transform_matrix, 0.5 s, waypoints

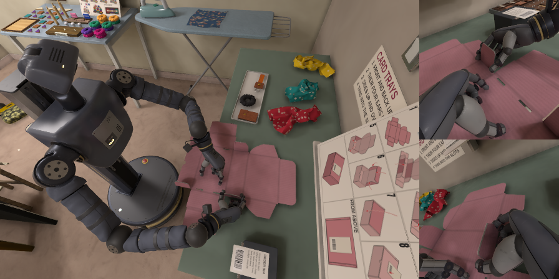R 657 -86 829, -11 89 -45, 99 8 -9, 38, tips 14 10 124, 15 83 125, 6 43 70, -9 41 62, -21 40 55. L 553 -35 817, -10 -43 -90, -97 25 0, 50, tips 16 -3 125, 15 -91 125, 6 -44 74, -10 -41 66, -22 -39 60. Base. Camera 678 -344 1605, -19 53 -83, 96 26 -6
right matrix: 0.045 0.993 -0.111 0.657 0.458 0.078 0.885 -0.086 0.888 -0.091 -0.451 0.829; gripper: 0.038; thumb: 0.014 0.010 0.124; index: 0.015 0.083 0.125; middle: 0.006 0.043 0.070; ring: -0.009 0.041 0.062; little: -0.021 0.040 0.055
left matrix: -0.222 -0.969 -0.105 0.553 -0.871 0.246 -0.426 -0.035 0.439 -0.004 -0.899 0.817; gripper: 0.050; thumb: 0.016 -0.003 0.125; index: 0.015 -0.091 0.125; middle: 0.006 -0.044 0.074; ring: -0.010 -0.041 0.066; little: -0.022 -0.039 0.060
base: 0.000 0.000 0.000

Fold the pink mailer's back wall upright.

right matrix: 0.103 0.977 -0.187 0.651 0.512 0.110 0.852 -0.087 0.853 -0.183 -0.489 0.832; gripper: 0.054; thumb: 0.015 -0.001 0.124; index: 0.015 0.094 0.125; middle: 0.006 0.043 0.073; ring: -0.010 0.041 0.065; little: -0.021 0.040 0.058
left matrix: -0.222 -0.969 -0.106 0.553 -0.872 0.246 -0.424 -0.035 0.437 -0.002 -0.899 0.800; gripper: 0.048; thumb: 0.014 -0.004 0.124; index: 0.015 -0.090 0.125; middle: 0.006 -0.044 0.073; little: -0.021 -0.039 0.060
